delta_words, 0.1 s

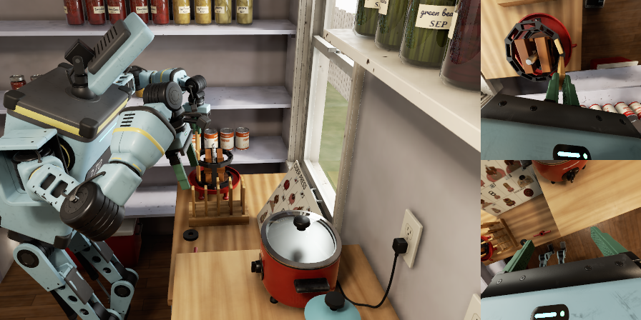R -125 514 924, 26 97 -2, -8 0 -100, 110. L -182 717 1665, -1 100 -2, -97 0 24, 9. Base. Camera 1004, 0 46 89, 100 -1 0

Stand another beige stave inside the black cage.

R right 0 L down 37 near 1 tipaway 1 close 8 B500500500
